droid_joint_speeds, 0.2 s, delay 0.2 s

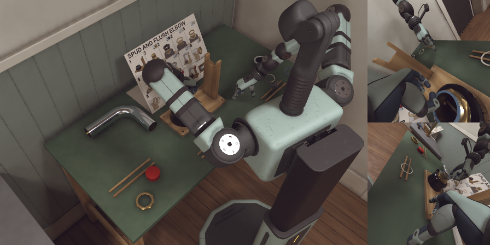R joints 121 41 21 118 2 -5 -95, 417 -157 875, -1 0 -100, 34 94 0, 59, tips 12 -10 103, 13 86 105, 5 37 64, -8 34 55. L joints 115 16 27 87 -5 -33 -82, 512 63 911, -7 2 -100, -8 100 3, 6, tips 15 -26 90, 15 -53 91, 6 -37 62, -8 -34 55. Torso joints 754. Base. Camera -351 591 2013, 54 -31 -79, -50 -86 0

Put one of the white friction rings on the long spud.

[-0.23, -0.26, 0.23, 0.25, -0.01, 0.71, 0.46, 0.46, 0.000, 0.033, -0.018, 0.002, -0.035, -0.039, 0.000, 0.000, 0.000, 0.000, 0.000, 0.000, 0.00, 0.00, 0.00, 0.00, 0.00, 0.00, 0.00, 0.93, 0.000, 0.000, 0.000, 0.000, 0.000, 0.000, 0.000, 0.000, 0.000, 0.000, 0.000, 0.000, 0.000, 0.000, 0.000, 0.00]
